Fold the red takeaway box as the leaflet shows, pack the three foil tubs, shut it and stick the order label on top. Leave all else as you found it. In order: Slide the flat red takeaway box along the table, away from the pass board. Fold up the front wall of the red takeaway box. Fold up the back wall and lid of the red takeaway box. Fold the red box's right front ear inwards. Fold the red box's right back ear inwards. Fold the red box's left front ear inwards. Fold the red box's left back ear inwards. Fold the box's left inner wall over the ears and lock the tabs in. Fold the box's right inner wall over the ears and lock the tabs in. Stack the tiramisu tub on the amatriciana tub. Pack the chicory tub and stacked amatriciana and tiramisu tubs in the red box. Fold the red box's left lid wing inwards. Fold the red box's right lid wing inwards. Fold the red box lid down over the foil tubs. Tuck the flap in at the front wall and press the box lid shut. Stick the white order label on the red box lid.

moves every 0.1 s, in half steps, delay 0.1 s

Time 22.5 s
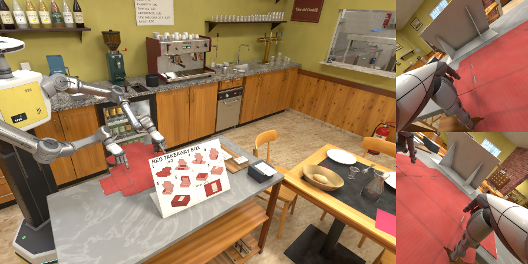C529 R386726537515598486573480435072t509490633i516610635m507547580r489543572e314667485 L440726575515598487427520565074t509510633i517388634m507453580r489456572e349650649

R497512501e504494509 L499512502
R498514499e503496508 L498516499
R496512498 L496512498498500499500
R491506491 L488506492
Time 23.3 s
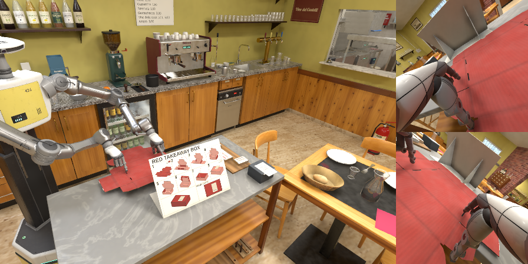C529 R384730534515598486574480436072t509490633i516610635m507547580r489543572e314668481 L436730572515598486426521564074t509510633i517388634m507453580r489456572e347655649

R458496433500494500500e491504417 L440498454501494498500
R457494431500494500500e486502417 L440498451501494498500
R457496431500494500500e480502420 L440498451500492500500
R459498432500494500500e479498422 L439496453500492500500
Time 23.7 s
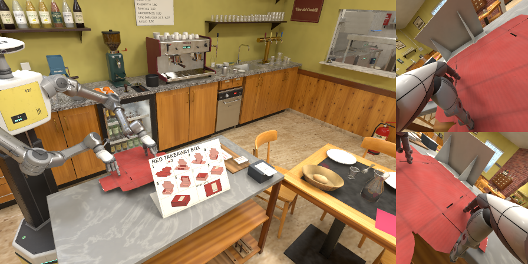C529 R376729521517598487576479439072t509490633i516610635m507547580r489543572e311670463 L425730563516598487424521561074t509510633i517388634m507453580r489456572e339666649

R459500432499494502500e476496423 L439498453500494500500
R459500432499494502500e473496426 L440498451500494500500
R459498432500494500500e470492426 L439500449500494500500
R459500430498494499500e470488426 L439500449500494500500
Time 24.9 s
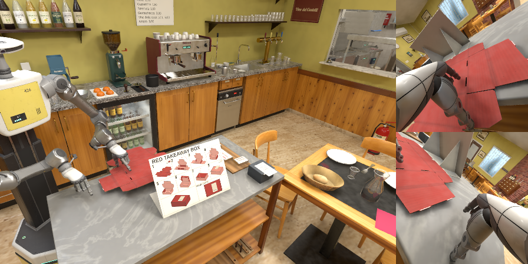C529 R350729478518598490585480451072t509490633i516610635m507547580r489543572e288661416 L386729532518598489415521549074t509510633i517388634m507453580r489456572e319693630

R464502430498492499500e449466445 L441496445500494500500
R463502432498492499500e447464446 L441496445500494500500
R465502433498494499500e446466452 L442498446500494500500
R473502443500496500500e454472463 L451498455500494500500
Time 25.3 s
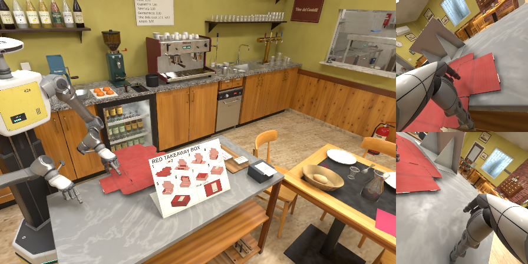C529 R342729463518598491587480455071t509490633i516610635m507547580r489543572e277654404 L374729521518598490413521545074t509510633i517388634m507453580r489456572e313701619

R479502458500496500500e464478473 L464496468
R489502478e480488486 L480498483
Re496496495 L493498496500500500500
Rt500500499 L499500502
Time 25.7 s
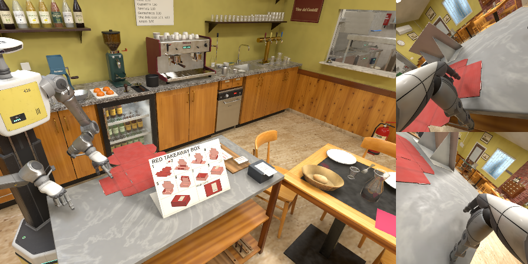C529 R337729454518598492588480457071t509491633i516610635m507547580r489543572e269649398 L366729513519598491412521542074t509510633i517388634m507453580r489456572e308704611

hold
hold
hold
L499500502
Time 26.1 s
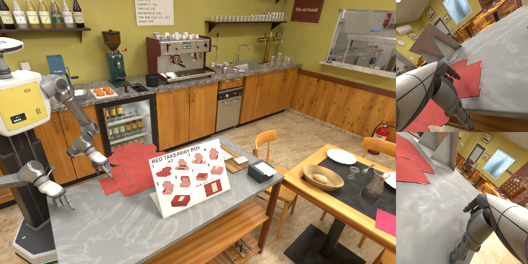C529 R337729454518598492588481457072t509490632i516610635m507547580r489543572e269649398 L366729513519598491412521542074t509510633i517388634m507453580r489456572e308704611

Rt500503501
Rt501504501
Rt501505501
Rt501504501
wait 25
R510470516 L513466514
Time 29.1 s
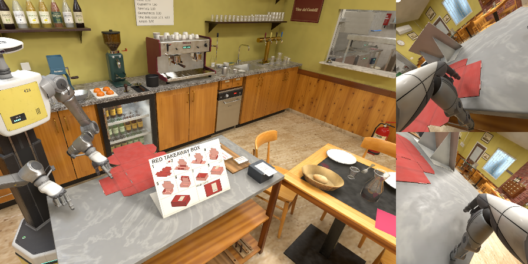C529 R337729454517598492588481457071t509491633i516610635m507547580r489543572e269649398 L366729513519598491412521542074t509510633i517388634m507453580r489456572e308704611

R519444534499502497500 L528438528500502500500e541482516
R531452558499506497500t500498500e558508532 L552450547500506500500
R541476577498508499500t500497500e574528553 L570480565500508500500
R547490589498508499500t500497500e579540570 L582494573500508500500
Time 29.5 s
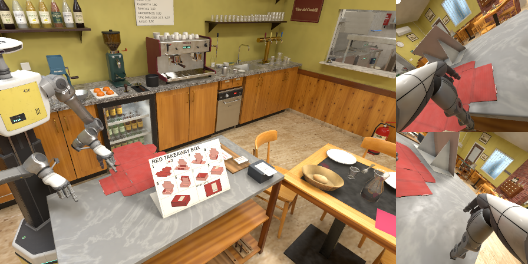C529 R342721463518598491587480455070t509492633i516610635m507547580r489543572e275649401 L374720520518598490413521545074t509510633i517388634m507453580r489456572e315701616

R546496591498508499500e577540578 L582496573500508500500
R544498590500508500500e573538582 L578498571500508500500
R545496588500508500500e567532584 L578498571500508500500
R543496587500508500500e561530587 L578498571498508499500
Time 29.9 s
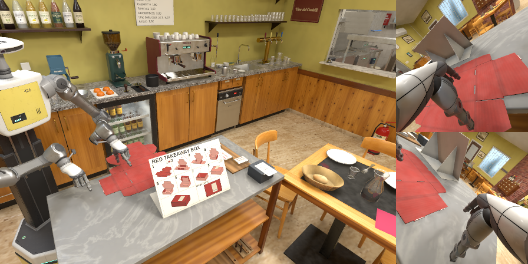C529 R353720481517598490584480450072t509490633i516610635m507547580r489543572e292657416 L392720535517598489416520550074t509510633i517388634m507453580r489456572e324691631

R545496588499508497500e556526592 L579496570499508497500
R545498588499508497500e551522593 L579496570501508498500
R545498588500508500500e548516596 L579496570500508500500
R543496587500508500500e543512596 L577496569500508500500
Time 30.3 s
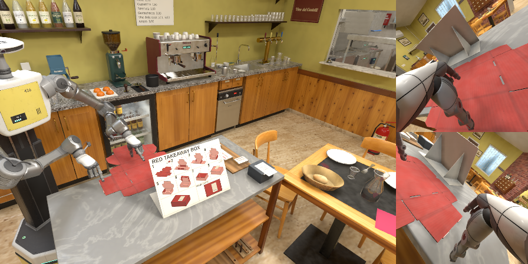C529 R363720500517598488581479445072t509490633i516610635m507547580r489543572e304663435 L410720550517598488419520556074t509510633i517388634m507453580r489456572e331679642

R544496585501508498500e538508598 L577496569498508499500
R544496585501508498500e532504600 L577496569498508499500
R543496587501508498500e529500602 L579496570501508498500
R542500584501508498500e531484601 L577496569501508498500
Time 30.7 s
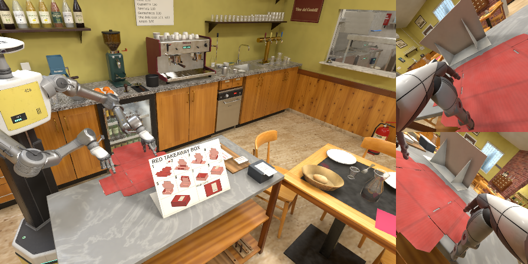C529 R374720519516598487577480439072t509490633i516611635m507547580r489543572e313665457 L427720565516598487423521560074t509510633i517388634m507453580r489456572e338665650

R539504578501508498500e539458596 L575500565500508500500
R530520560501506498500e529460580 L558518550500506500500
R519534537e508488558 L534536531
R508526515e498504530 L512528513
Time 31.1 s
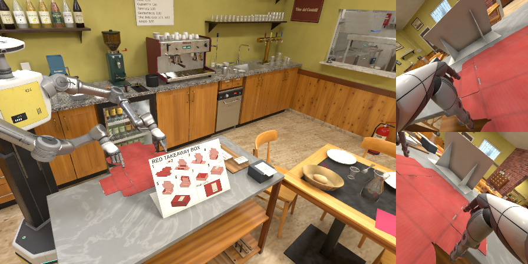C529 R382723534515598486573479435072t509490633i516611635m507547580r489543572e320659477 L442723577515598486426521564074t509510633i517388634m507453580r489456572e348652650

Re499502511 L499508502501500498500
hold
hold
hold
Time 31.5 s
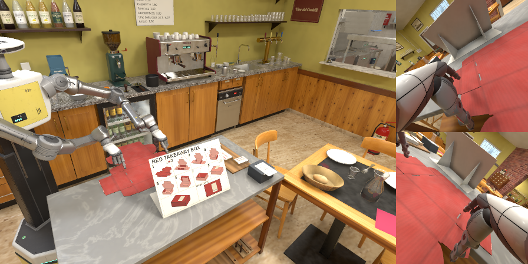C529 R383725535516598486573479435072t509490633i516611635m506547580r489543572e320659481 L443726578516598486427521565074t509510633i517388634m507453580r489456572e349653649

hold
L496498498
R496498498 L496498495
hold
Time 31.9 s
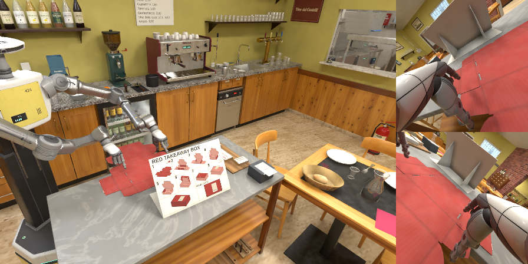C529 R383725535516598486574479436072t509490633i516611635m506547580r489543572e320659480 L443726578515598486427521565074t509510633i517388634m507453580r489456572e348653649

hold
L496496500
hold
hold
hold
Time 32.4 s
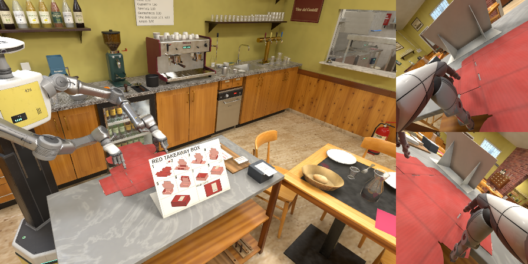C529 R383726535516598486574479436072t509490633i516611635m507547580r489543572e320659480 L443726578515598486427521565074t509510633i517388634m507453580r489456572e348653649

hold
R498510499 L499508497
R498520499 L500520496
R498524499 L497526496
R500522500 L494522495
